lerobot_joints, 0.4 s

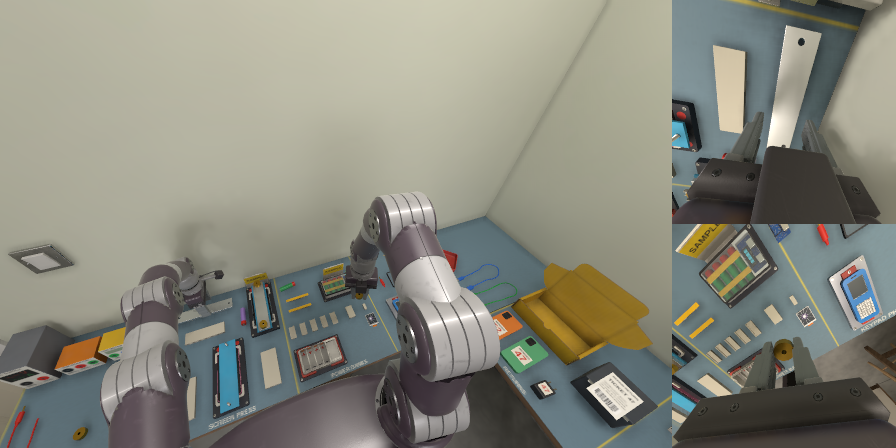R joints 9 12 52 91 0 24 -165, 392 -239 166, -1 0 -100, -40 -92 0, 26. L joints 9 85 -1 48 0 49 82, 597 279 45, -1 0 -100, 100 2 -1, 56. Torso joints 827. Base. Camera 22 -27 887, 68 -24 -69, -33 -94 0
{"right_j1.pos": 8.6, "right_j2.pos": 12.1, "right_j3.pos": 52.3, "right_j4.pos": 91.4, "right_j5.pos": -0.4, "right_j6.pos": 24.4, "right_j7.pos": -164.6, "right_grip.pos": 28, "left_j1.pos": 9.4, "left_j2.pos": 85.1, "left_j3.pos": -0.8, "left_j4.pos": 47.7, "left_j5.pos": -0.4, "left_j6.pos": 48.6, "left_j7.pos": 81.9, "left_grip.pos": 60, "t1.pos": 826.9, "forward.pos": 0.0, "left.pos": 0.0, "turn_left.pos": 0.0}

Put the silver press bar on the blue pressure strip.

{"right_j1.pos": 8.6, "right_j2.pos": 12.2, "right_j3.pos": 52.2, "right_j4.pos": 91.3, "right_j5.pos": -0.4, "right_j6.pos": 24.4, "right_j7.pos": -164.6, "right_grip.pos": 22, "left_j1.pos": 9.4, "left_j2.pos": 85.1, "left_j3.pos": -0.5, "left_j4.pos": 47.8, "left_j5.pos": -0.3, "left_j6.pos": 47.5, "left_j7.pos": 81.5, "left_grip.pos": 60, "t1.pos": 826.9, "forward.pos": 0.0, "left.pos": 0.0, "turn_left.pos": 0.0}
